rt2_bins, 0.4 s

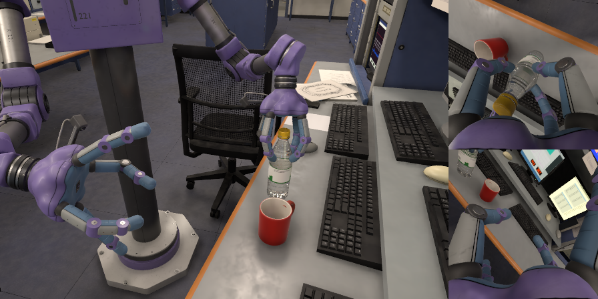R 760 -32 251, 39 87 -29, 91 -41 0, 76, tips 0 -47 179, 146 0 157, 0 48 179, -146 0 157. L 596 370 149, 34 -16 -93, -89 -36 -26, 55, tips 0 38 178, 38 0 178, 0 -37 178, -37 0 178. Camera 1196 -50 621, -78 32 -54, 38 93 0

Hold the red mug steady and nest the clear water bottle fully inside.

0 128 128 128 128 128 128 156 128 128 128 128 128 128 128 128 128 128 128 128 132 123 186 128 128 128 203 128 128 128 128 128 128 128 128 128 128 128 128
